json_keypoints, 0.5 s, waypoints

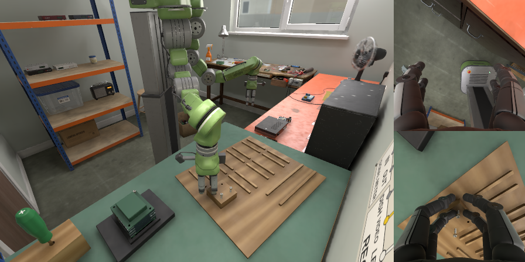R 283 -636 907, 0 0 -100, -23 97 0, 13, tips 19 -14 146, 18 14 147, -18 14 147, -18 -14 147. L 449 251 846, 0 0 -100, 0 -100 0, 126, tips 18 74 147, 18 -74 147, -18 -74 147, -18 74 147. Base. Camera 349 -1036 1378, -19 82 -54, 98 21 -3
{"right": {"points": [283.4, -636.0, 1027.4, 287.0, -651.5, 907.3, 279.5, -619.6, 907.5], "thumb": [18.6, -14.4, 146.3], "index": [18.4, 14.4, 146.5], "middle": [-18.4, 14.2, 146.6], "ring": [-18.4, -13.7, 146.8]}, "left": {"points": [449.5, 250.3, 965.9, 449.4, 177.6, 845.8, 449.5, 323.7, 846.1], "thumb": [18.4, 74.0, 146.6], "index": [18.4, -74.1, 146.5], "middle": [-18.4, -74.1, 146.5], "ring": [-18.4, 74.1, 146.5]}, "base": [0.0, 0.0, 0.000]}

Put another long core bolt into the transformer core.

{"right": {"points": [283.4, -636.0, 1027.4, 285.5, -645.3, 907.3, 280.9, -625.8, 907.4], "thumb": [18.6, -6.2, 146.3], "index": [18.4, 4.7, 146.6], "middle": [-18.4, 7.0, 146.8], "ring": [-18.4, -5.8, 146.6]}, "left": {"points": [449.5, 250.6, 965.9, 449.4, 177.7, 845.8, 449.5, 323.8, 846.0]}, "base": [0.1, 0.0, 0.000]}
